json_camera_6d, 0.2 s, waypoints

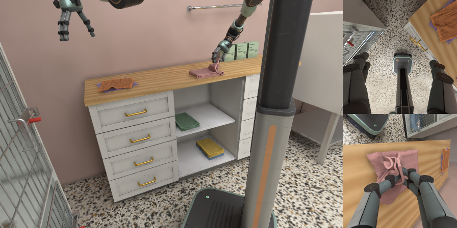R 299 -358 1334, -52 85 4, -79 -46 -40, 0, tips 0 -8 146, 12 7 148, -12 5 147. L -376 -322 803, 7 90 44, 40 -42 81, 126, tips 0 75 145, 12 -74 147, -12 -74 147. Camera 1249, -7 -90 -44
{"right": {"position": [0.299, -0.358, 1.334], "rotation": [0.323, 0.242, -0.915, -0.791, -0.462, -0.401], "gripper": 0.000, "thumb": [0.000, -0.008, 0.146], "index": [0.012, 0.007, 0.148], "middle": [-0.012, 0.005, 0.147]}, "left": {"position": [-0.376, -0.322, 0.803], "rotation": [-0.914, -0.121, 0.387, 0.400, -0.425, 0.812], "gripper": 0.126, "thumb": [0.000, 0.075, 0.145], "index": [0.012, -0.074, 0.147], "middle": [-0.012, -0.074, 0.147]}}

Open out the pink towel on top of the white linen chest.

{"right": {"position": [0.296, -0.360, 1.333], "rotation": [0.329, 0.220, -0.918, -0.795, -0.460, -0.395], "gripper": 0.000, "thumb": [0.000, 0.024, 0.125], "index": [0.012, -0.020, 0.132], "middle": [-0.012, -0.019, 0.133]}, "left": {"position": [-0.376, -0.321, 0.804], "rotation": [-0.914, -0.121, 0.386, 0.400, -0.426, 0.812], "gripper": 0.126, "thumb": [0.000, 0.075, 0.145], "index": [0.012, -0.074, 0.147], "middle": [-0.012, -0.074, 0.147]}}
